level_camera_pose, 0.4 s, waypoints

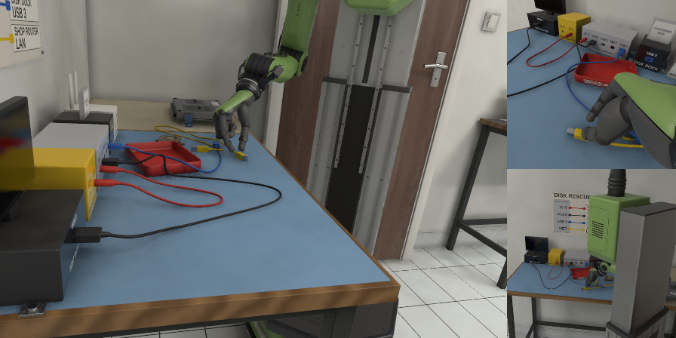R -19 237 844, 22 90 -37, -89 3 -46, 3, tips 15 34 125, 16 59 126, 6 44 74, -10 40 66. Base. Camera 268, 3 33 95, 100 -10 0
R495559461522590463411503454003t500500500i500500500m500500500r500500500 B500500500

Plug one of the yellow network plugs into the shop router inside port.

R495561461522590463411503454003i500501500m500500499
